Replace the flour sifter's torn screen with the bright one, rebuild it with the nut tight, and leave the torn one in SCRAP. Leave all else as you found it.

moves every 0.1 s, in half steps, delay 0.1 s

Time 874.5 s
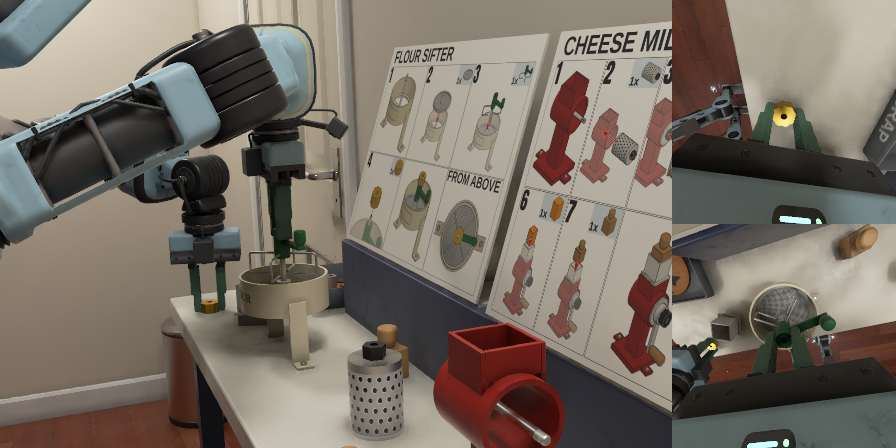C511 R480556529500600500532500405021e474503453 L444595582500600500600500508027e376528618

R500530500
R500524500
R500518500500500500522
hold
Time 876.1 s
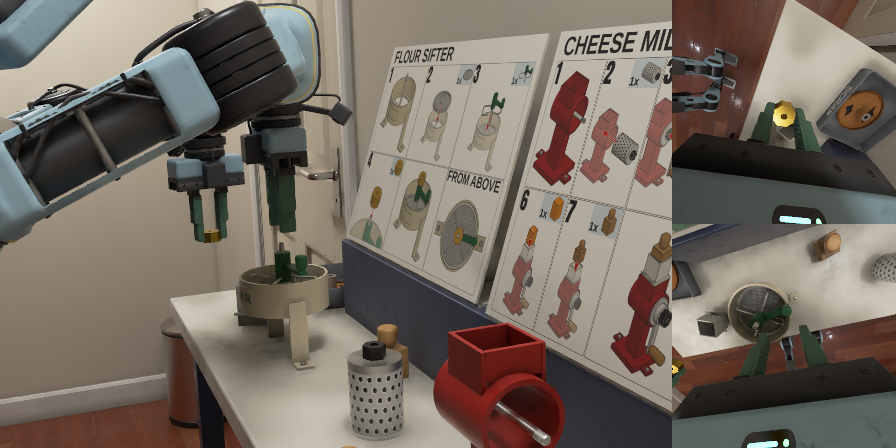C511 R481550515500600501532500405043e478499438 L448563576500600500584500554027e382515615

R515504405 L555472417500462500500
R513504403e505500408 L558478412500462500500e584462447
R512504404e499500408 L560480410500462500500e580462440
R512504404e495508409 L558480409502462499500e578466434
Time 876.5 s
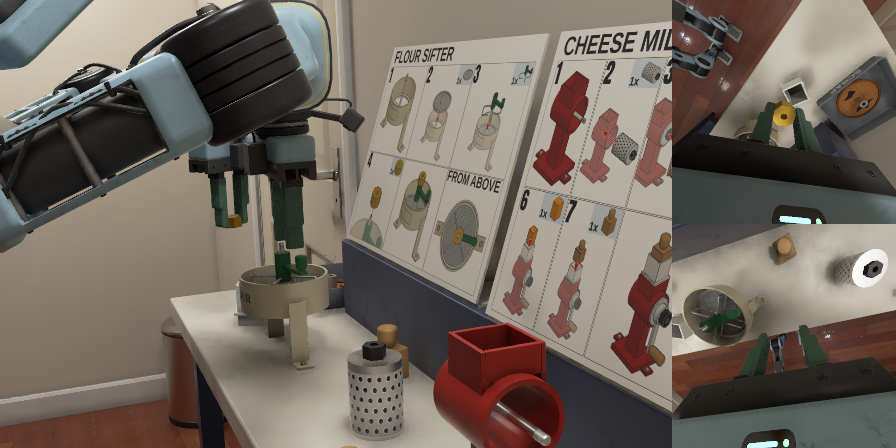C511 R485551494501600501533500405043e481499417 L459555558499600500565501576027e399507606

R513504406e492512412 L558482409500464497500e573470428
R511502421 L557482413500464497500
R507502441 L552486420499462498500
R502502469 L539500442499462498500
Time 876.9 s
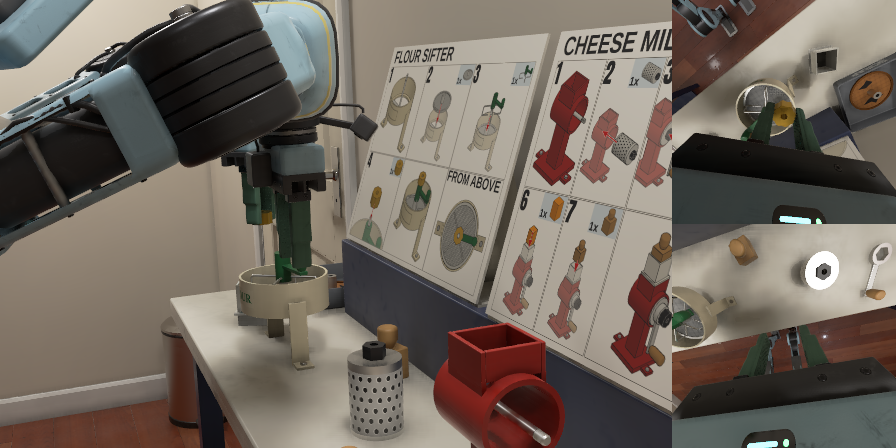C511 R487552474500600501532501405043e479501397 L472551538500600500541500591027e416500591

L523514466500462500500
L511518488500462500500
L503514497499466498500
L500506500499480498500
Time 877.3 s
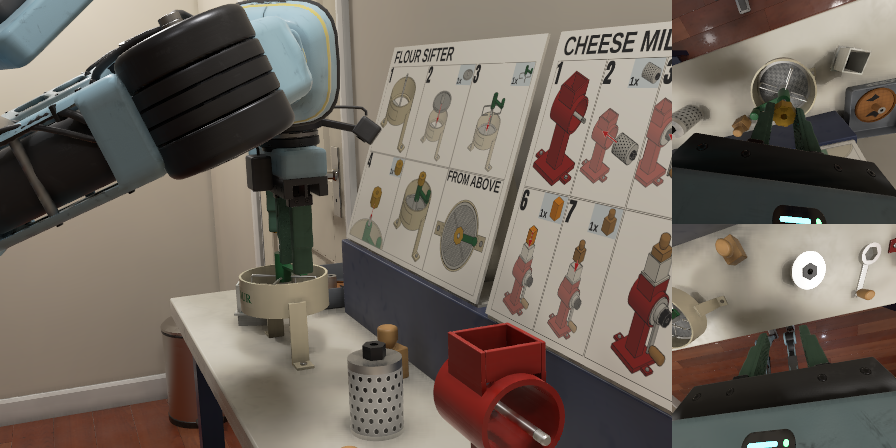C511 R488552470500600500533500405043e479502394 L479553530499600500513500599027e423499582

L500502500500494500500
hold
hold
hold
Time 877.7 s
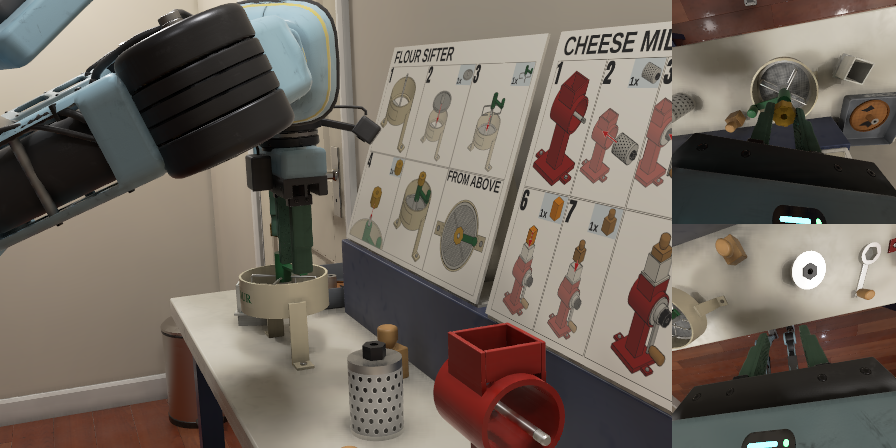C511 R488552470500600500532500405043e479502394 L479554529500600500504500600027e423499582

L498502501
L496506501
L496510501
L498514501
L500520500
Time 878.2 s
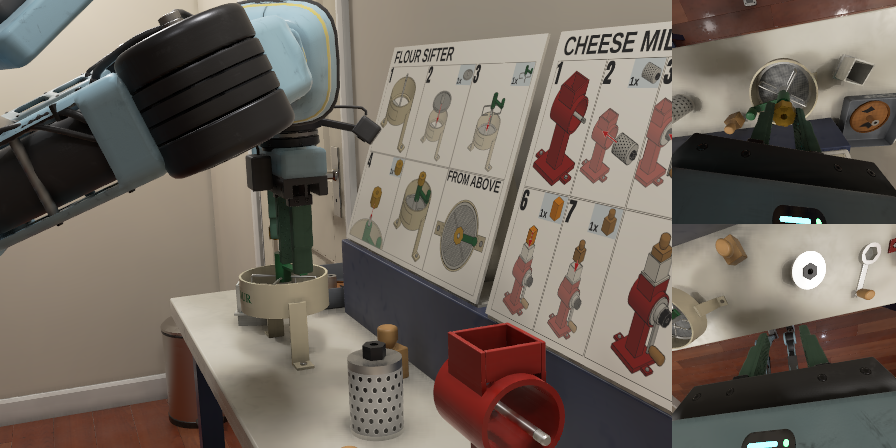C511 R488552470500600500532500405043e479502394 L478555530500600500504500600027e423500583

L502522499
L500516500
hold
hold
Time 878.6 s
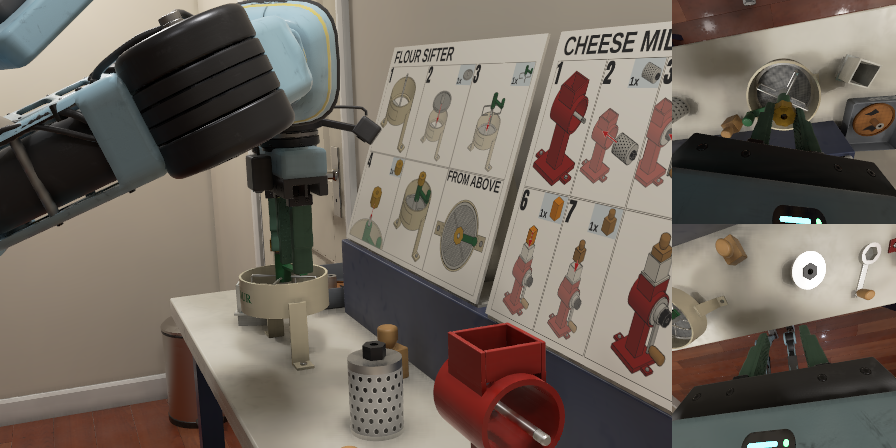C511 R488552470500600500533500405043e479502394 L478559530500600500504500600027e423502584

L500500500500546500500e500500500
L500500500500590500500
L500500500500604500500
L500500500500608500500
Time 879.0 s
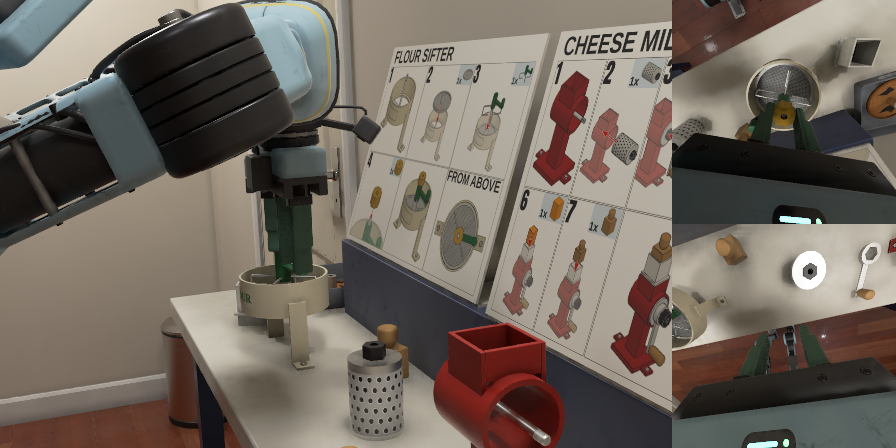C511 R488552470500600500533500405043e479502394 L478559530500600500537500593027e423503584

L500500500500608500500
L500500500498608501500
L498500501500606503500e504514502
L500500500500606500500
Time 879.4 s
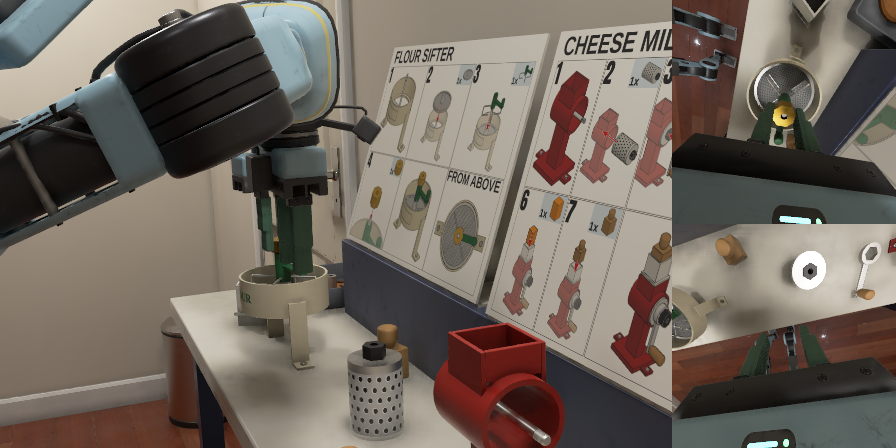C511 R488552470500600500533500405043e479502394 L478559530500600500593500536027e425508585

L499500498500606500500
R500500500 L500500500500608500500
L500500500500608503500e503510500
L500500500500608503500
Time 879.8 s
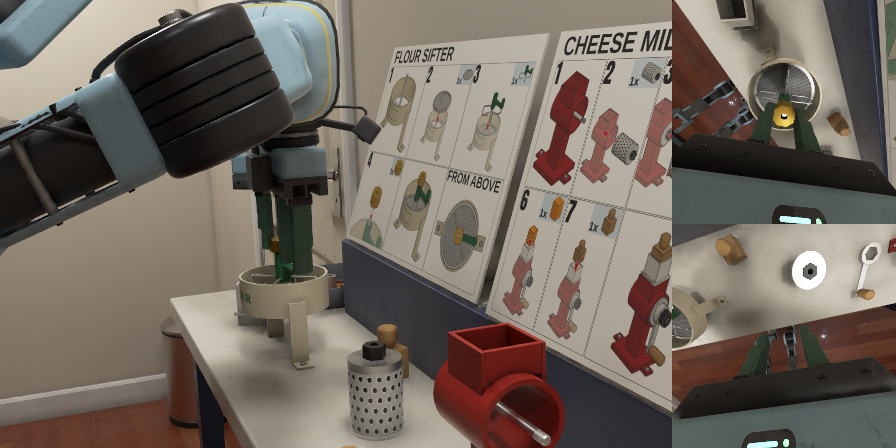C511 R488552470500600500533500405043e479502394 L478559530500600500590500457027e426512586

L499500498500606500500
L498500501500606500500
L498500501498608501500e501508502
L499500498500606503500
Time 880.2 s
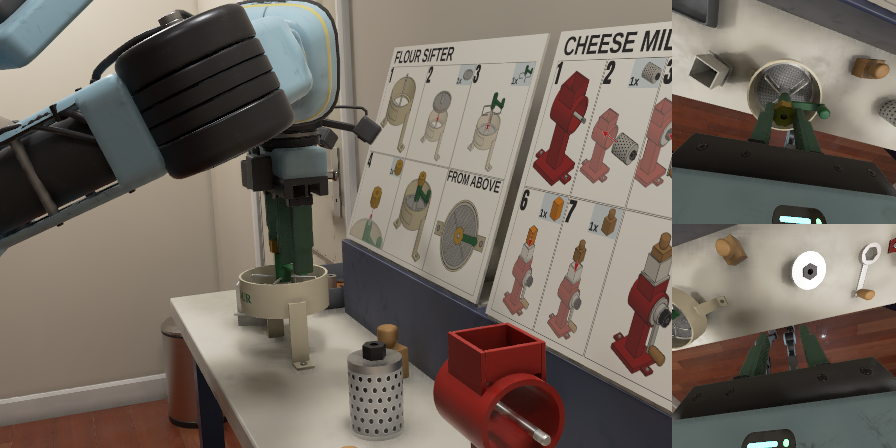C511 R488552470500600500532500405043e479502394 L478559530500600500529500404027e426514586

L499500498500608500500
L500500500500600500500
L498500501498562501500
L499500498500522503500
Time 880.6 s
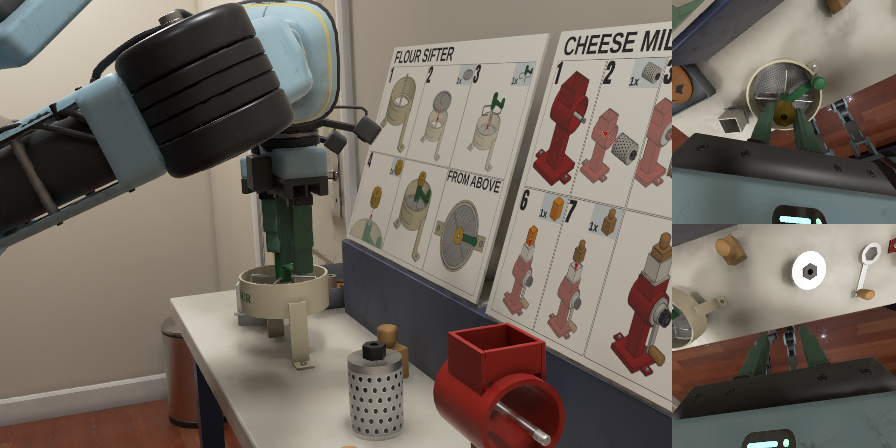C511 R488552470500600500533500405043e479502394 L478559530501600500452500412027e427517586

hold
hold
L498500501499500498512
hold
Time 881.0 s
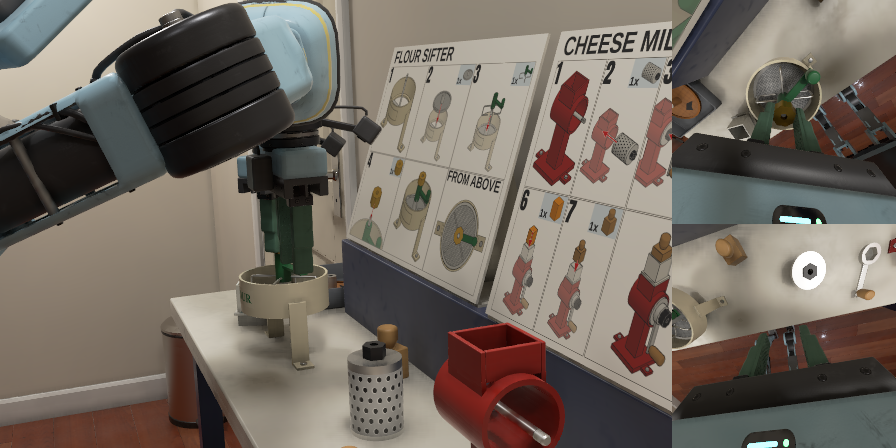C511 R488552470500600500532500405043e479502394 L478559530499600500444500417027e427517586

L498500501500500500500
hold
L502500499500492500500
L502500499500456500500
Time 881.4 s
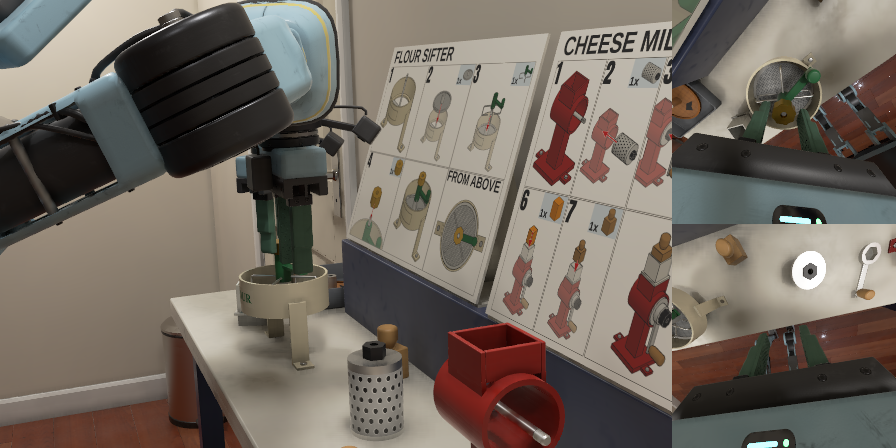C511 R488552470500600500533500405043e479502394 L478559530500600500444500417039e427517586

L500500500502418499500e497488500
L500500500502402499500
L500500500500398500500
L500502500500398500500e496484498
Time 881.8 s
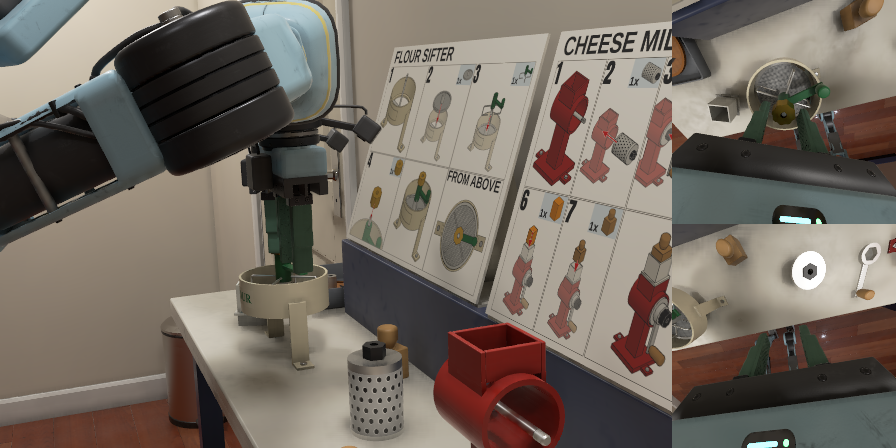C511 R488552470500600500532500405043e479502394 L478559530501600500492500400039e427515586

L500500500500398500500
L500498500500396500500
L500496500502398499500
L500500500502398499500
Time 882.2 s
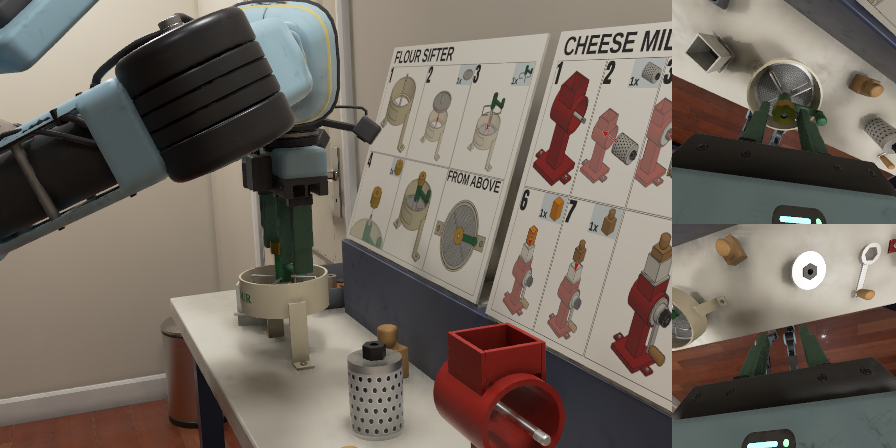C511 R488552470500600500533500405043e479503394 L478559530500600500565500424039e426513586

L500500500499398498500e494480500
L500500500499398498500
L500500500502398499500
L500502500500398500500
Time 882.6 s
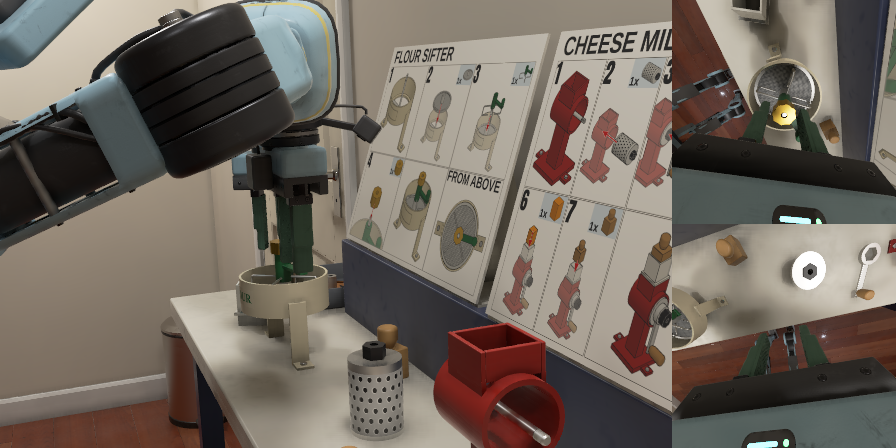C511 R488552470500600500532500405043e479502394 L478559530500600500600500493039e425509585

L500500500500398500500
L498500501500398500500e495480497
L500498500502398499500
L500498500502398499500
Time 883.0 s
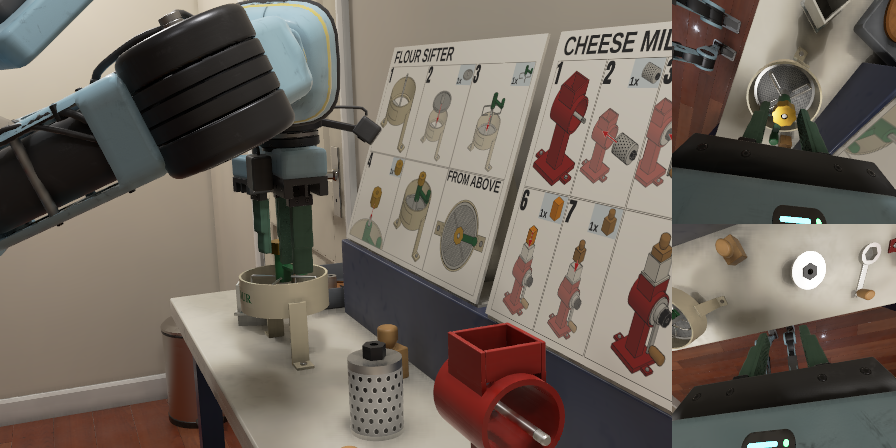C511 R488552470500600500533500405043e479502394 L478559530500600500576500565039e424506585

L500502500502398499500
L500500500500396500500e495480494
L500500500499398498500
L500498500502398499500
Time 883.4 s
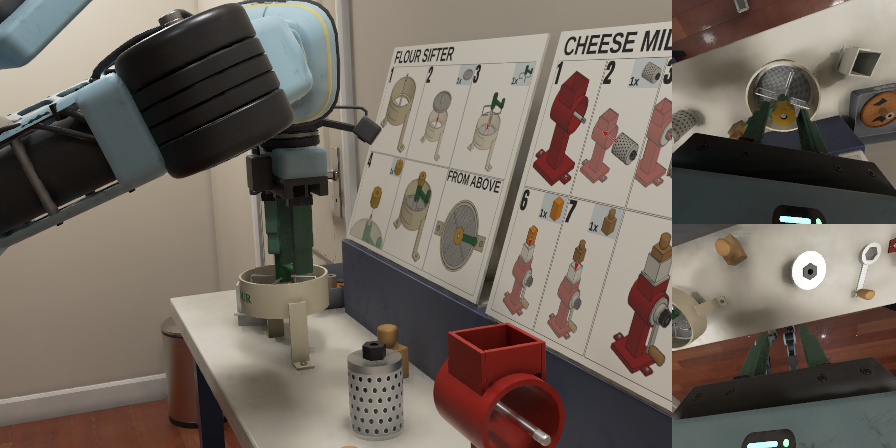C511 R488552470500600500533500405043e479502394 L478559530500600500507500600039e423502584

L500500500502398499500e494474490
L502500499500398500500
L500500500500398500500
L500500500500398500500
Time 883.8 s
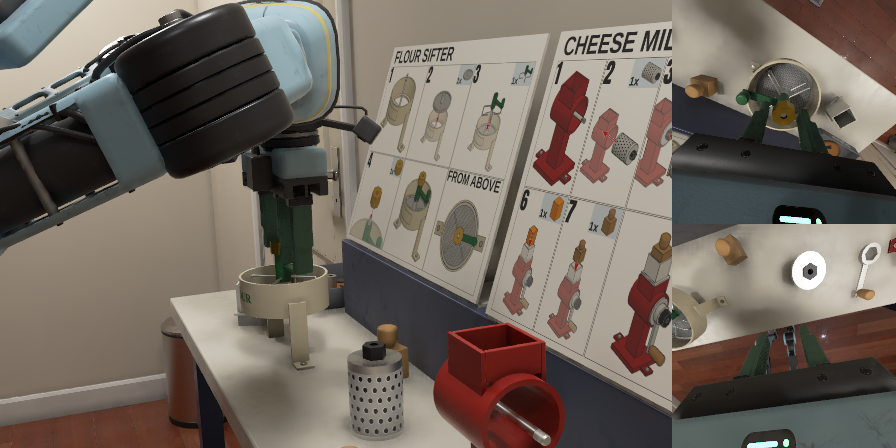C511 R488552470500600500532500405043e479502394 L478559530500600500434500576039e422497582

L500498500502398499500
L500500500502398499500e492472485
L500500500502406499500
L500500500500442500500
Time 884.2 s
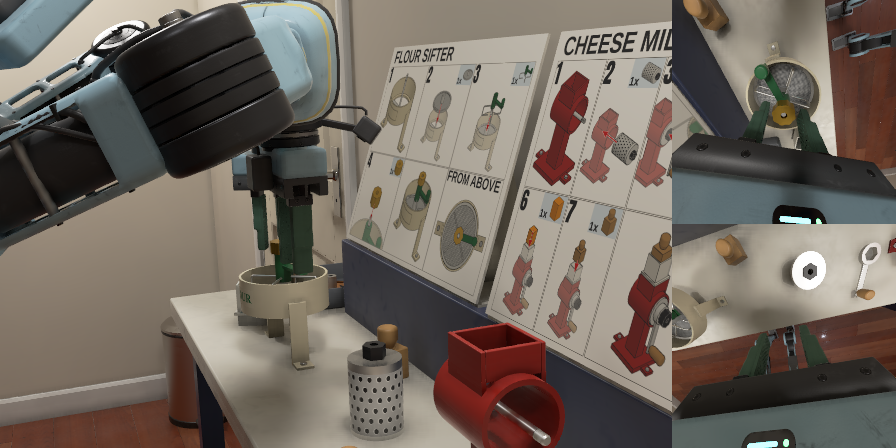C511 R488552470500600500532500405043e479502394 L478559530500600500400500507039e421492579

L500500500500480500500
hold
L500500500500500500461
hold
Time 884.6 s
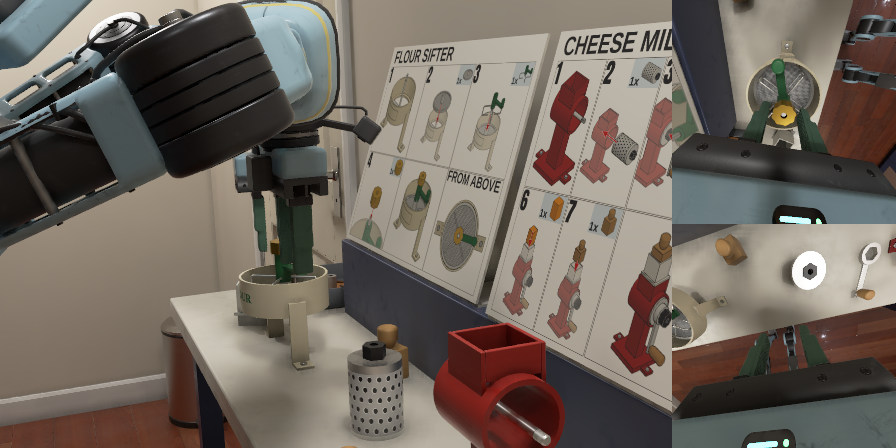C511 R488552470500600500533500405043e479502394 L478559530500600500402500481039e420490578

hold
hold
L500500500500508500500
L500500500500546500500
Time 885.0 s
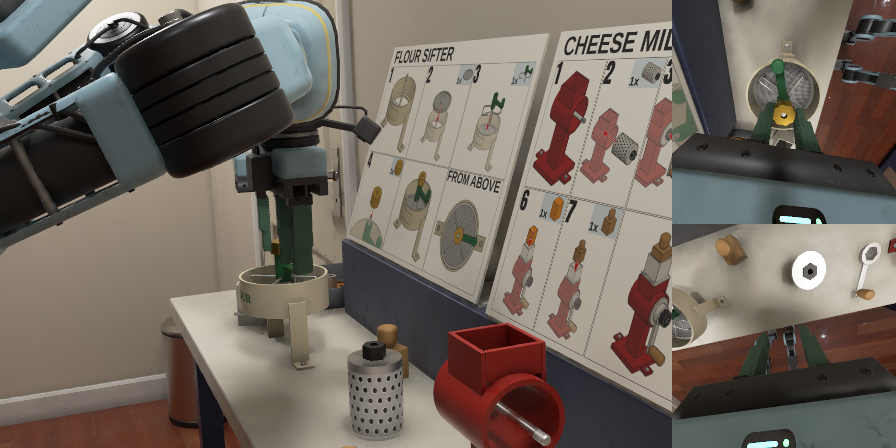C511 R488552470500600500533500405043e479502394 L478559530500600500402500481027e420490578

L500500500498584501500
L500500500498600501500
L500500500500602500500e505522512
L500500500500604500500
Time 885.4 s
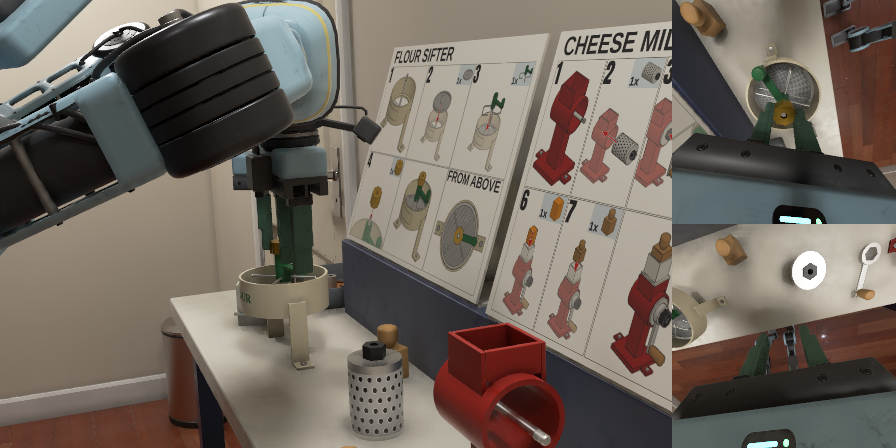C511 R488552470500600500533500405043e479502394 L478559530500600500406500533027e421494580

L500500500498604501500
L500500500498604501500e504516507
L498500501500602500500
L499502498500602500500
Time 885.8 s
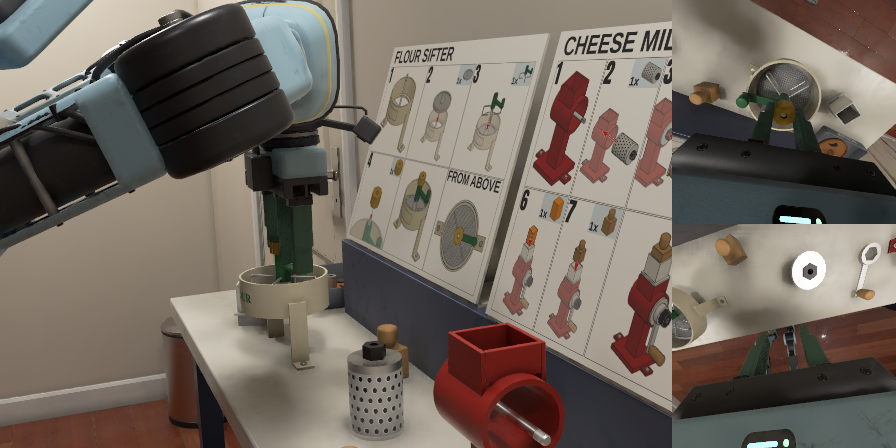C511 R488552470500600500532500405043e479502394 L478559530500600500458500591027e422499583

L499502498500604500500
R500500500 L500502500500604500500
L498502501500604503500
L500502500500604503500e505518503
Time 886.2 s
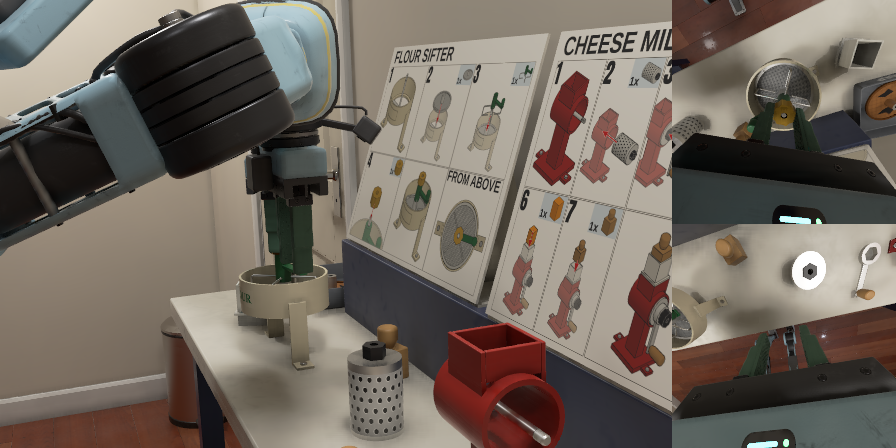C511 R488552470500600500533500405043e479502394 L478559530501600500535500594027e424504584

L500502500500604503500
L497502500498604501500
L497502500500604500500e503512503
L500502500500602500500
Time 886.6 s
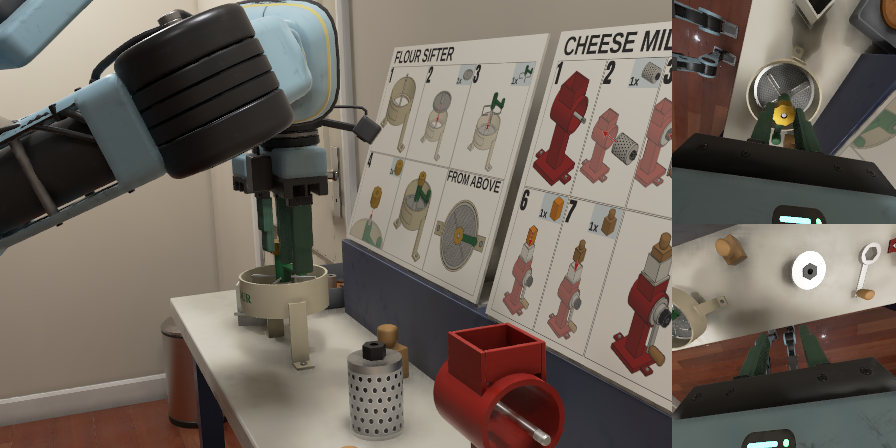C511 R488552470500600500532500405043e479502394 L478559530500600500592500540027e425508585

L500502500500604503500
L498502501500604503500
L500502500500604500500
L500502500500604500500e501508502
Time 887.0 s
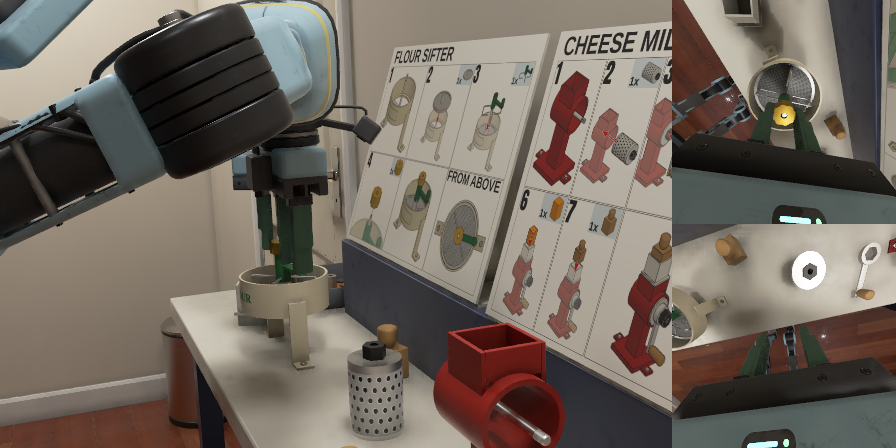C511 R488552470500600500532500405043e479502394 L478559530500600500593500463027e426511586

L500502500501604502500
L500502500501604502500
L500504500498604501500
L500504500498604501500
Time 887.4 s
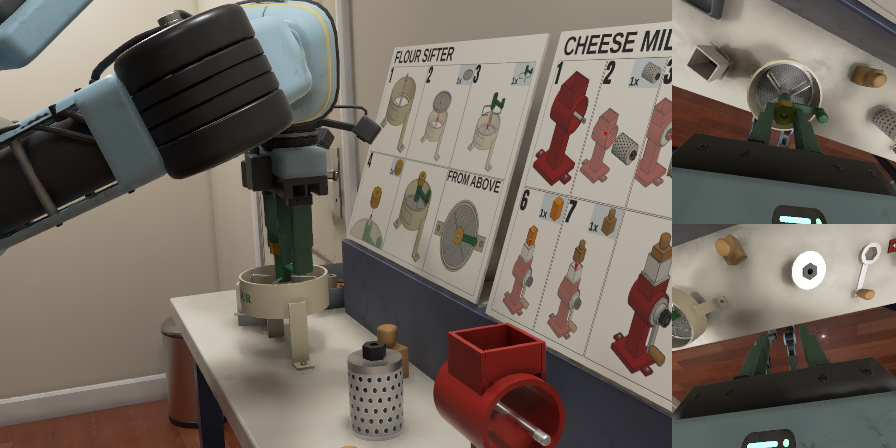C511 R488552470500600500532500405043e479502394 L478559530500600500539500408027e426514586

L498504501501604502500e501510502
L498504501501604502500
L500504500500596500500
L500504500500558500500
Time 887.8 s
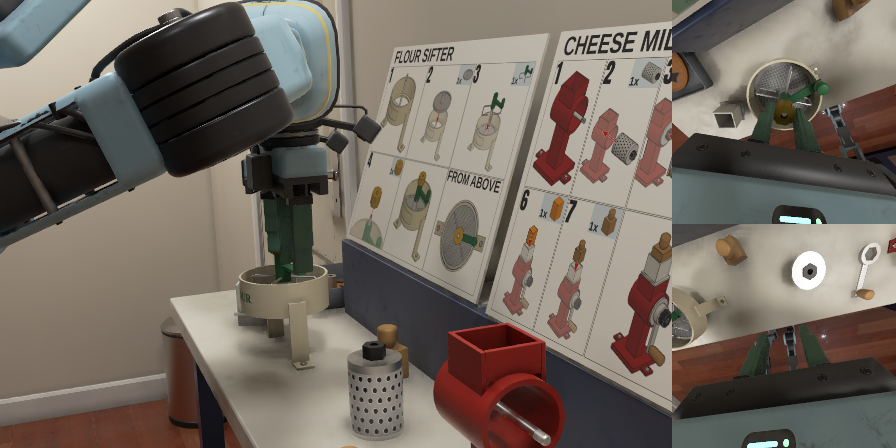C511 R488552470500600500532500405043e479502394 L478559530500600500461500408027e427517586

L500504500500520500500
hold
hold
L498504501500500500512
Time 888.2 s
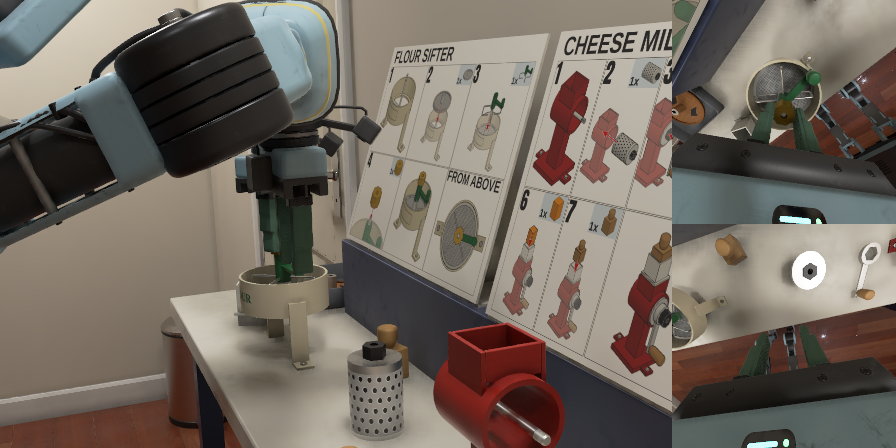C511 R488552470500600500533500405043e479502394 L478559530500600500438500421027e427518586

hold
hold
hold
L502498499500492500500
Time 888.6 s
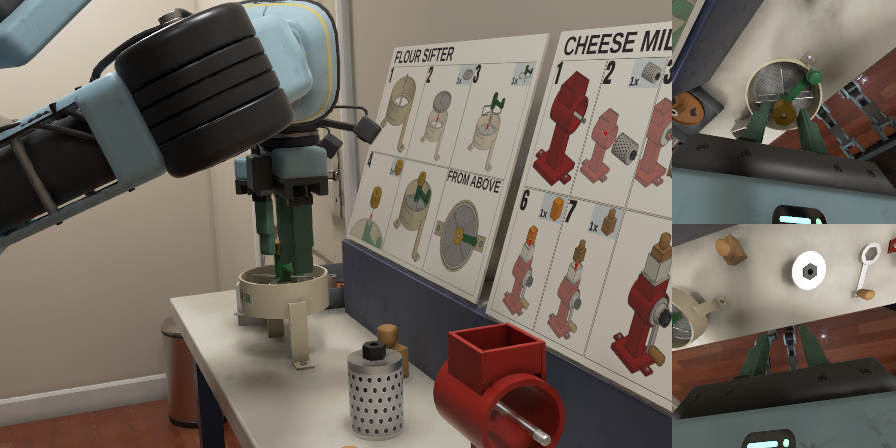C511 R488552470500600500533500405043e479502394 L478560530500600500438500421039e427518586

L502498499500456500500
L500500500500418500500e496486498
L500500500502400499500
L500498500502396499500
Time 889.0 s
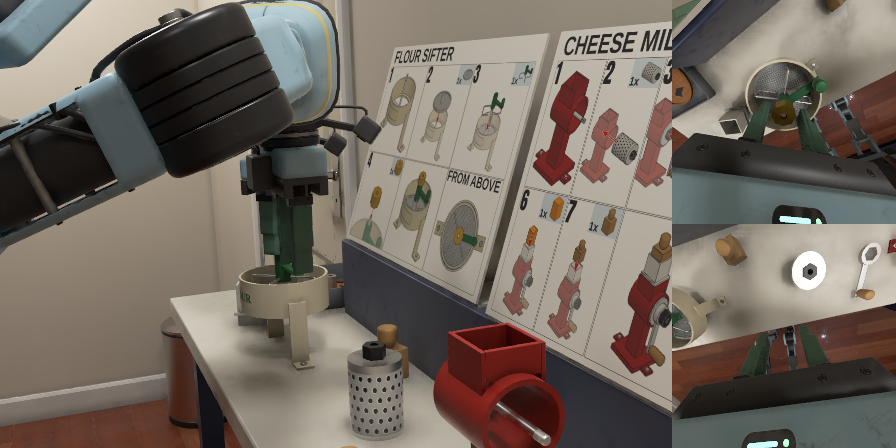C511 R488552470500600500533500405043e479502394 L478560530500600500466500406039e427517586

L500500500500398500500
L500500500500398500500e496488501
L500500500500398500500
L500500500500398500500
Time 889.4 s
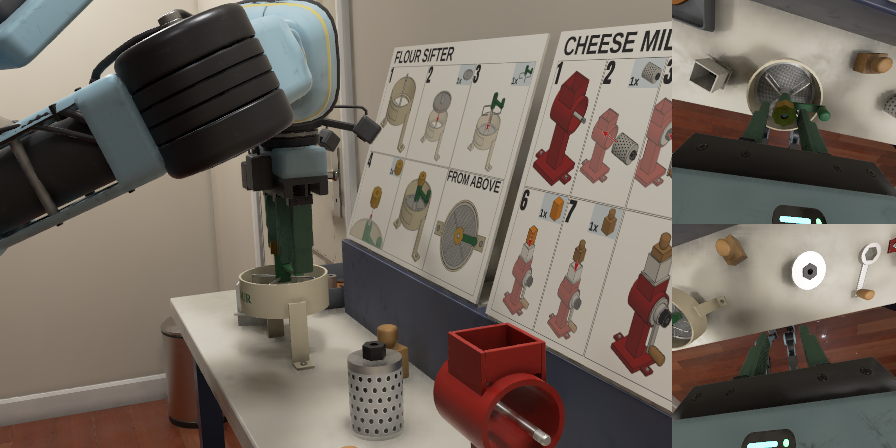C511 R488552470500600500532500405043e479502394 L478560530500600500543500410039e426514586

L500500500500398500500e496484498
L500500500502398499500
L500500500500398497500
L500500500500396497500e494484500
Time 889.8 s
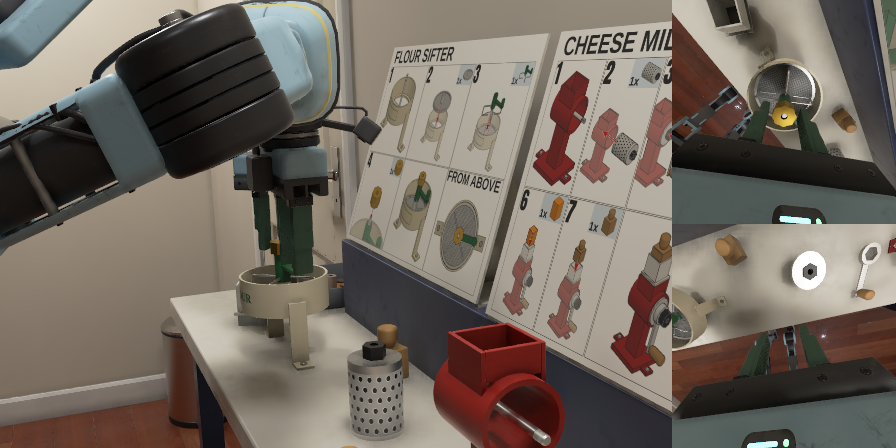C511 R488552470500600500533500405043e479502394 L478560530500600500594500467039e426511585

L500500500500396500500
L500500500500398500500
L500498500500398500500e495480497
L500500500500398500500
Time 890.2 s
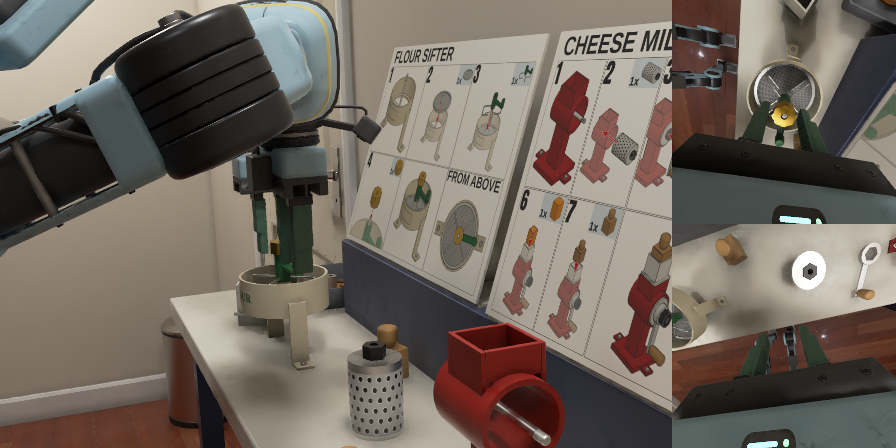C511 R488552470500600500532500405043e479503394 L478560530500600500590500543039e425508585

L500498500502398499500
L500500500502398499500
L500500500502398499500e495478494
L500500500500398500500
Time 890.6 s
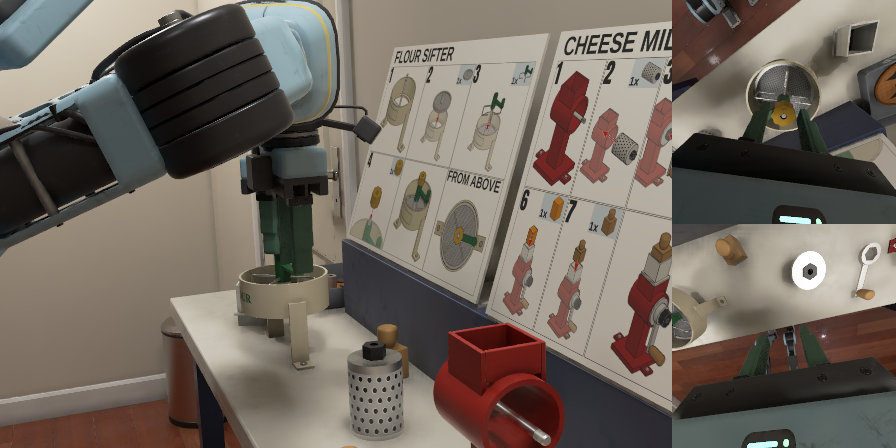C511 R488552470500600500532500405043e479502394 L478560530500600500533500594039e424504584

L500500500500398500500
L500502500500398500500
L500500500502398499500e492474491
L500498500502398499500
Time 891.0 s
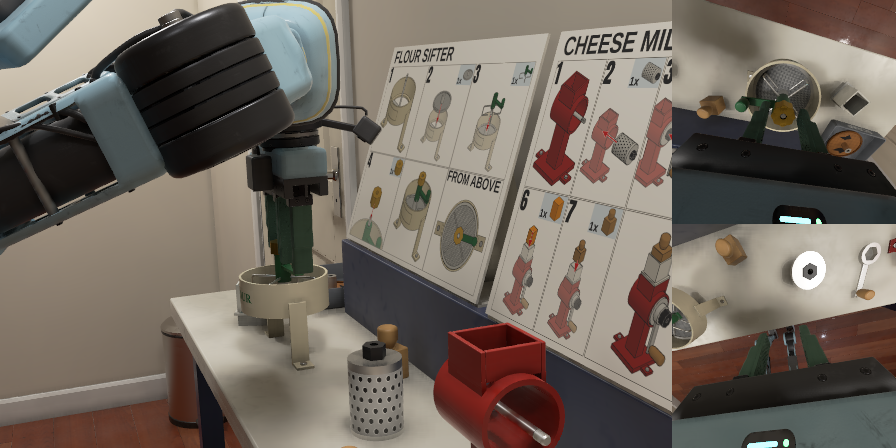C511 R488552470500600500533500405043e479502394 L478560530500600500457500590039e423500583

L500498500502398499500
L500500500500396500500
L500500500499398498500
L500500500502406499500e492474485
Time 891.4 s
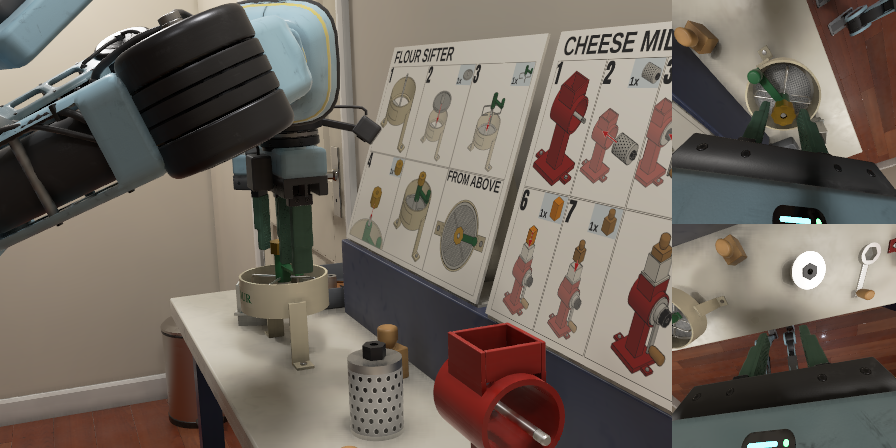C511 R488552470500600500533500405043e479502394 L478560530500600500406500533039e421495581

L500500500500442500500
L502498499500480500500
hold
L498500501500500500461
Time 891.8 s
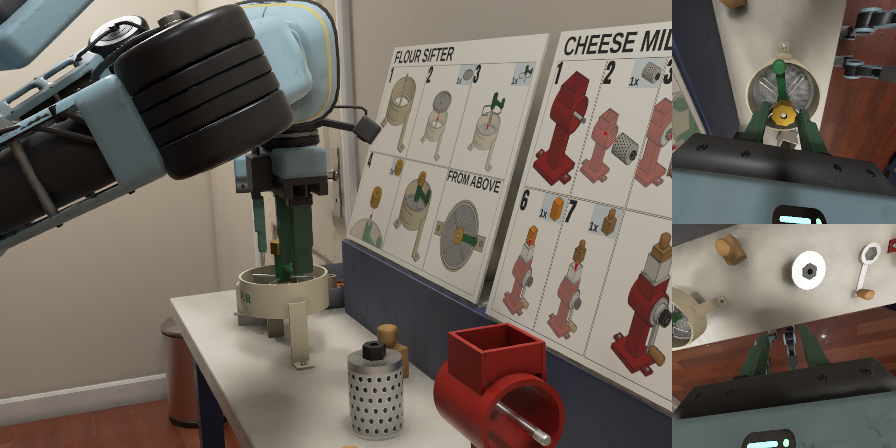C511 R488552470500600500532500405043e479503394 L478560530500600500401500488039e420491579

hold
L500500500
hold
L500500500500508500500
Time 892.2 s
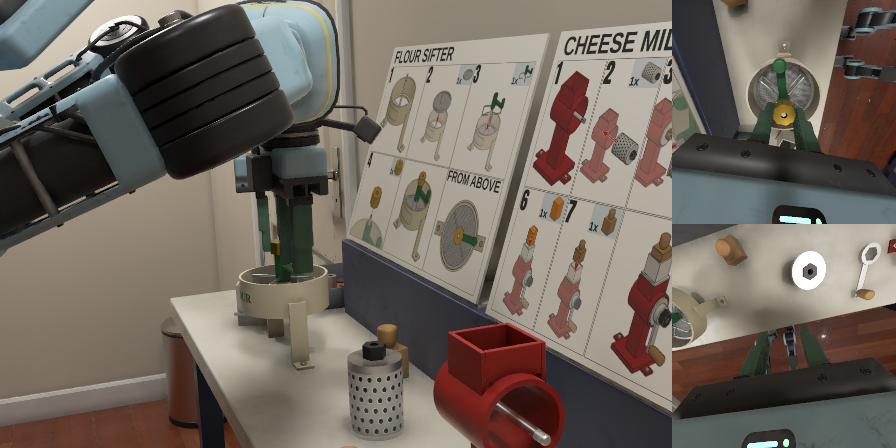C511 R488552470500600500532500405043e479503394 L478560530500600500401500487027e420491579

L500500500500544500500
L500502500500582500500
L500502500498598501500
L500502500500602503500
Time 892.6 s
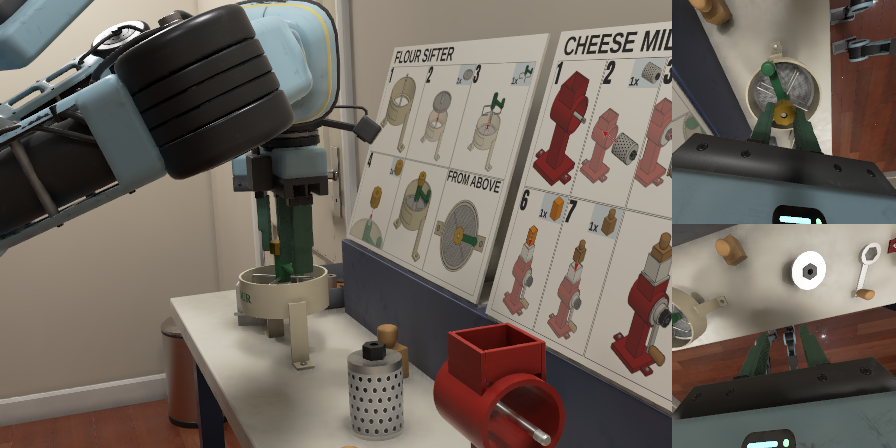C511 R488552470500600500532500405043e479503394 L478560530500600500402500520027e421494580

L499502498500602500500e507518508
L499502498500604500500
L499502498498602501500
L497502500498602501500
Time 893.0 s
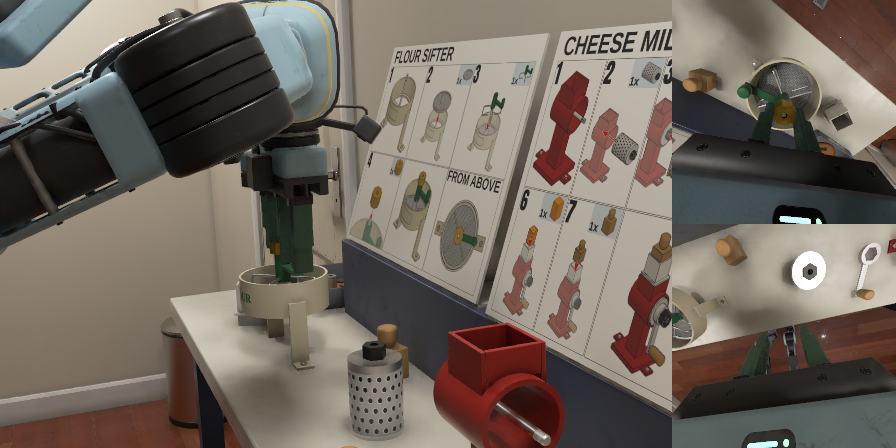C511 R488552470500600500532500405043e479502394 L478560530500600500445500584027e422499582

L497502500498604501500
L497502500501602502500e504516505
L497502500501602502500
L497502500500604503500
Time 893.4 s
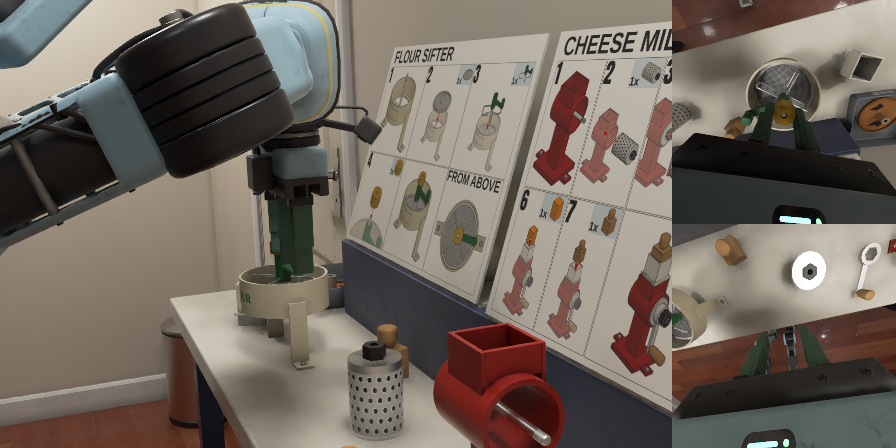C511 R488552470500600500532500405043e479502394 L479560530501600500520500598027e424503584

L498502501500602503500
L497502500500602503500e504514502
L497504500498604501500
L498504501500604500500
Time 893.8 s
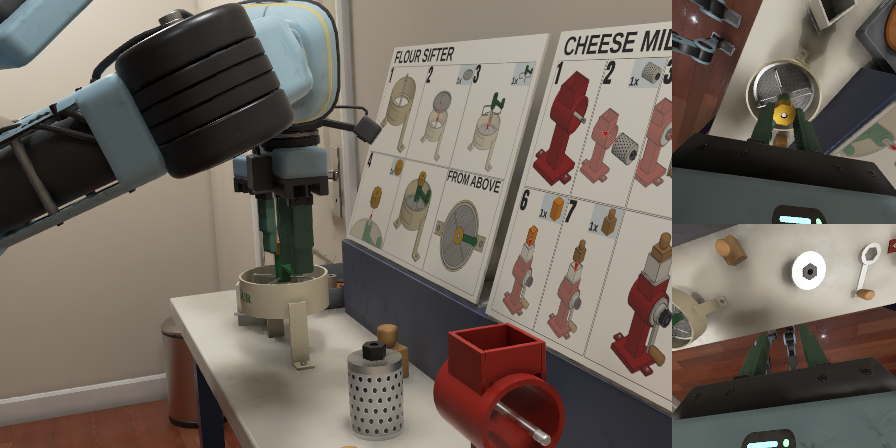C511 R488552470500600500532500405043e479502394 L478559530500600500583500555027e425507585

L498504501501602502500
L498504501500602503500e503510500
L498504501500602503500
L498504501501602502500
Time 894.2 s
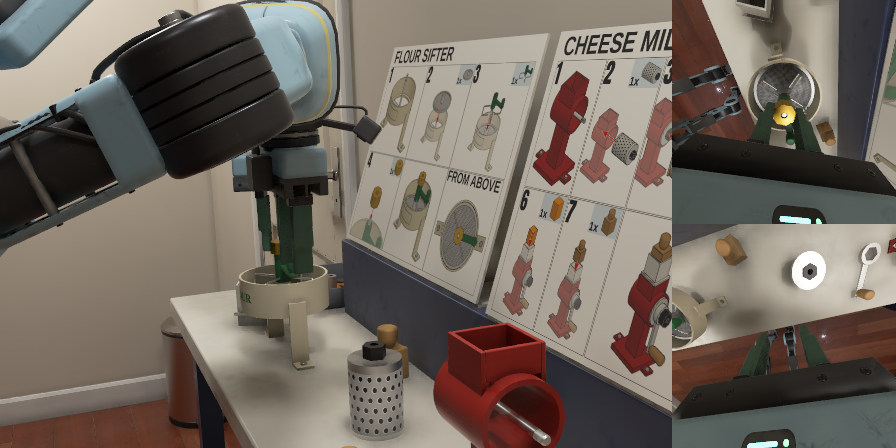C511 R488552470500600500532500405043e479503394 L478559530500600500598500480027e425510586

L498504501501602502500
L498504501500602503500
L500504500498602501500e504510499
L500504500500604500500
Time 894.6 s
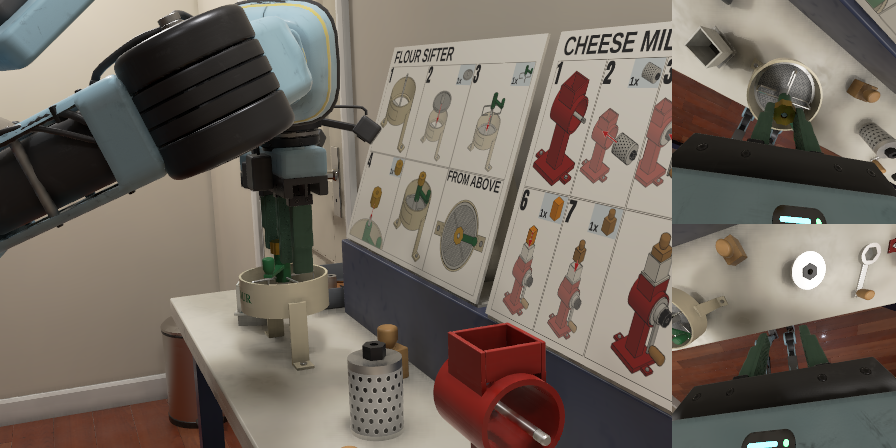C511 R488552470500600500532500405043e479503394 L478559530500600500555500416027e426514586

L500504500500604500500
L500504500501602502500
L500504500501602502500
L500504500498594501500
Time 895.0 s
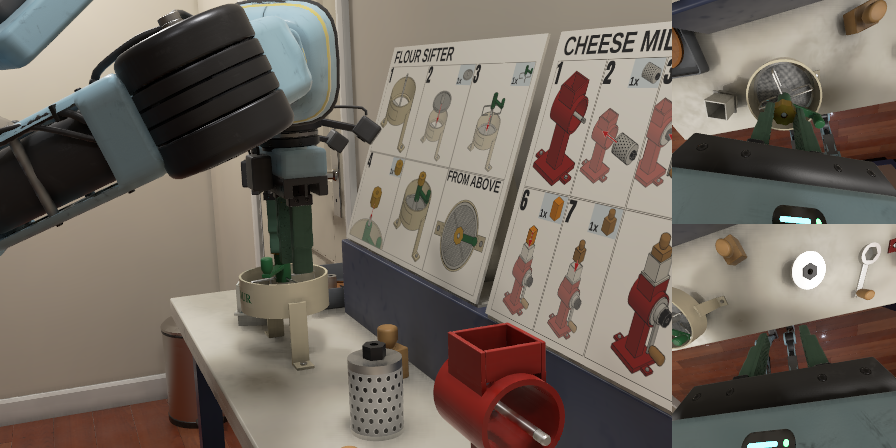C511 R488552470500600500533500405043e479502394 L478559530500600500479500402027e427516586

L500504500500560500500e501504502
hold
hold
hold
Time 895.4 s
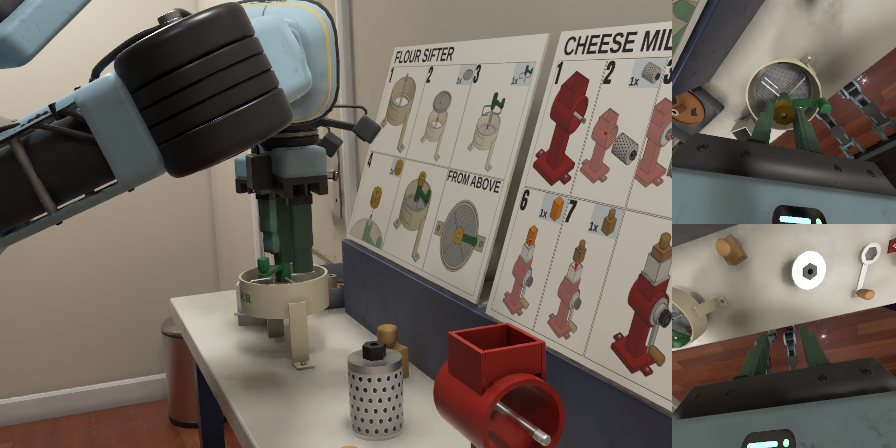C511 R488552470500600500533500405043e479502394 L478559530500600500438500422027e427518586

L500504500500500500512
hold
hold
hold
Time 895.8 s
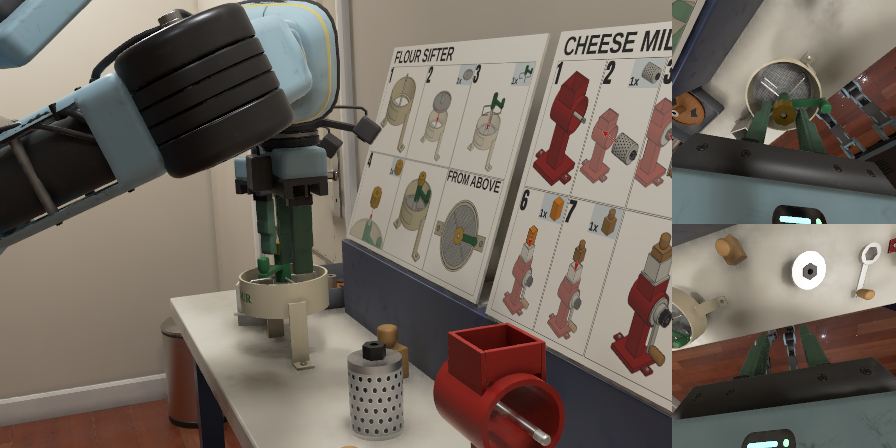C511 R488552470500600500533500405043e479502394 L478560530500600500438500422039e427518586

L500500500500492500500
L500500500500456500500
L500500500500418500500
Re500502500 L500500500500400500500e497484500
